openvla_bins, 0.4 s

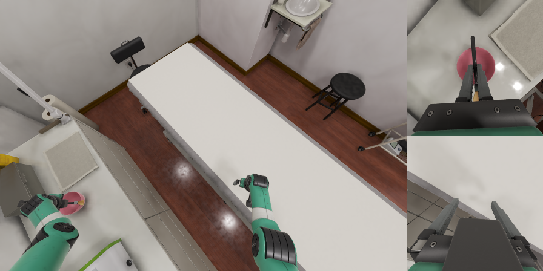R 210 271 818, 0 36 93, 95 28 -11, 80. L -674 331 747, -38 35 86, -4 -93 36, 9. Base. Camera 911, 0 -36 -93

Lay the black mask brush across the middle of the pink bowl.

128 128 128 128 128 128 255 128 132 141 128 128 128 1 128 128 128
